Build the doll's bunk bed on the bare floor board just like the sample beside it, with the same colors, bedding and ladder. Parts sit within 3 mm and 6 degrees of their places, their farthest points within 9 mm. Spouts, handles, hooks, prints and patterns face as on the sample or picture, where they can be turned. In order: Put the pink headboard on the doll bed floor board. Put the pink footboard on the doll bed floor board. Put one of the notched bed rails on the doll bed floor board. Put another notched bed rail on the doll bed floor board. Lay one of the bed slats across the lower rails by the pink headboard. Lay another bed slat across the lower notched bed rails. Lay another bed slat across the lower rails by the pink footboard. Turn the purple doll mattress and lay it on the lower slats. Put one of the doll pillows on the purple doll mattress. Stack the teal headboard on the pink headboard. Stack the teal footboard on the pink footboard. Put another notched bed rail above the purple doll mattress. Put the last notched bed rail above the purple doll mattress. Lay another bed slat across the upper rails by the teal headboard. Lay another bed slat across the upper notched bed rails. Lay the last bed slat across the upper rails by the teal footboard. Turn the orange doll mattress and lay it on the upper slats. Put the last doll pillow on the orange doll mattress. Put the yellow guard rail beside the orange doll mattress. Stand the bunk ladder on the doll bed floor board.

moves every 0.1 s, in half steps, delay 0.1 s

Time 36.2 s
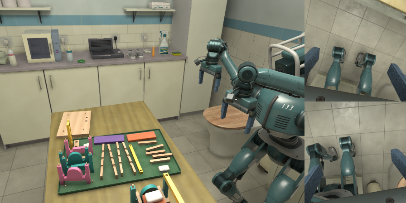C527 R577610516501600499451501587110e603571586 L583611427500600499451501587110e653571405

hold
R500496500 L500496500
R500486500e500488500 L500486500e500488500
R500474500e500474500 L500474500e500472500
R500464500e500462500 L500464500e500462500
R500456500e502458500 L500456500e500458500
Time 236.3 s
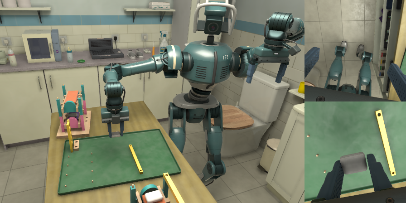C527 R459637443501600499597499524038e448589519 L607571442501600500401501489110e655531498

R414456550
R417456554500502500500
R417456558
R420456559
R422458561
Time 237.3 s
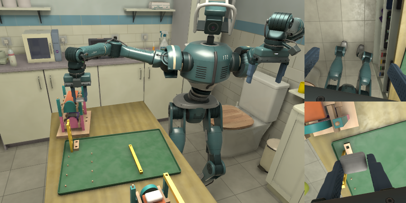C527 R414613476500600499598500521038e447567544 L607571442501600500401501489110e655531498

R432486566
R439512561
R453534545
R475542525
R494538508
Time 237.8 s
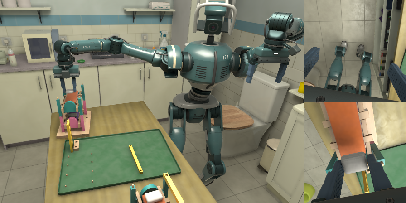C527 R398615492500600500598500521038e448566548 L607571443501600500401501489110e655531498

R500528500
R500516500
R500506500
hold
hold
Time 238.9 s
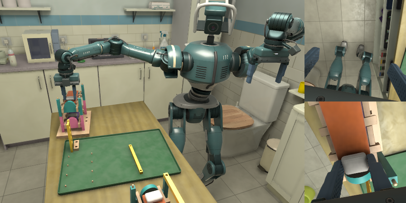C527 R398624492500600500598500520038e448567548 L607571442501600500401501489110e655531498

hold
hold
hold
R500500500500500500514
hold
hold
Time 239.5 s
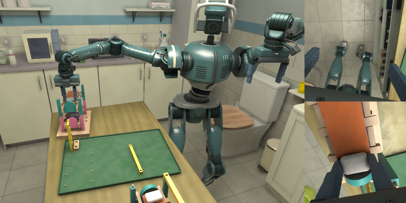C527 R398624492500600500598500520052e448567548 L607571442501600500401501489110e655531498

hold
R500494500
R500482500
R500464500
R502446500
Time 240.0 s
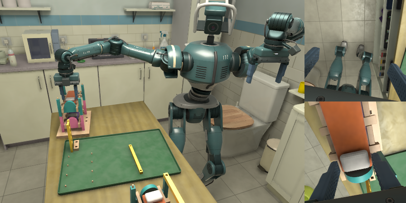C527 R398620492500600500598500520052e448566548 L607571442501600500401501489110e655531498

R514434490e501494496
R535428477500498500500e501494496
R557450463500496500497
R575492453500496500500
R583526446500496498500
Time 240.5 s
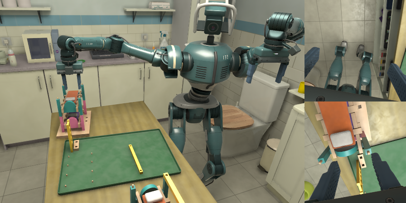C527 R410607484499600500597501523049e448564548 L607571442501600500401501489110e655531498

R582544447500496498500
R580550449500496500500
R580552449500496500500
R582554449500496498500
R580554449500496498497
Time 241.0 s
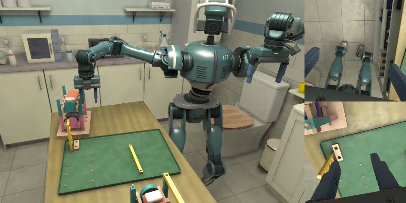C527 R435622469500600500596500527049e447567544 L607571442501600500401501489110e655531498

R580552447500496500500
R578552448500496500500
R578552450498496500500
R578552450498496499500
R580552449500496498500
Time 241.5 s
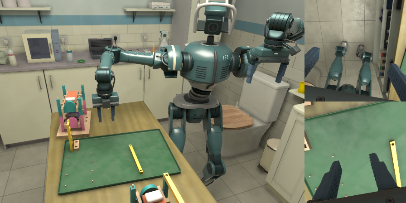C527 R455635456500600500595500530046e446578531 L607571442501600500401501489110e655531498

R580552449500496500500
R580552449500496500497
R580552449500496500500
R573548453e526552438
R564542457498496500500e526542448
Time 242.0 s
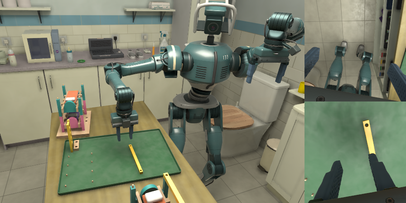C527 R477650443501600501594499533043e451595513 L607571442501600500401501489110e655531498

R550532467
R534522479
R518512489
R507504496
hold
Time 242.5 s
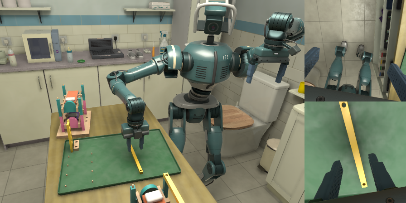C527 R486655437501600500594500535043e455601506 L607571442501600500401501489110e655531498

hold
R498508500500500500494
R498520500
R500536502
R500546502500498498494
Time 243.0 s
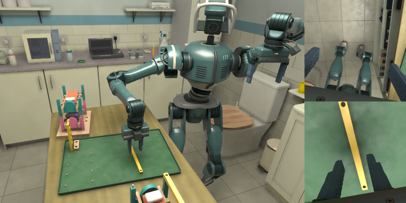C527 R485659437500600500594500535037e455602506 L607571442501600500401501489110e655531498

R500546500
R500536500500500500494
R500526500
R500518500
hold
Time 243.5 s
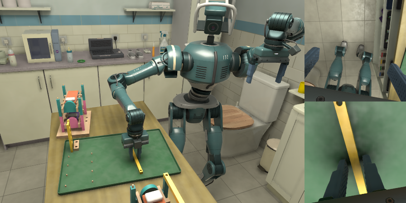C527 R485668437501600500594499535025e456605506 L607571442501600500401501489110e655531498

hold
hold
R500500500500500500497
R500500500500500500475
hold
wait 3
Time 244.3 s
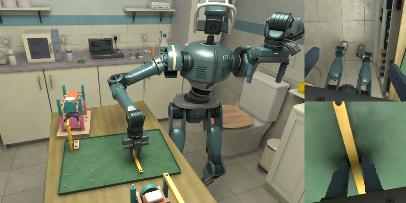C527 R485669437501600500594499535013e456605507 L607571442501600500401501489110e655531498

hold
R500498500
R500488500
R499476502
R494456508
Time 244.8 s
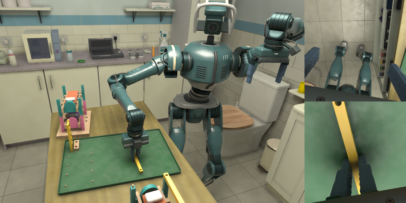C527 R485665438501600500594499535012e456604507 L607571442501600500401501489110e655531498

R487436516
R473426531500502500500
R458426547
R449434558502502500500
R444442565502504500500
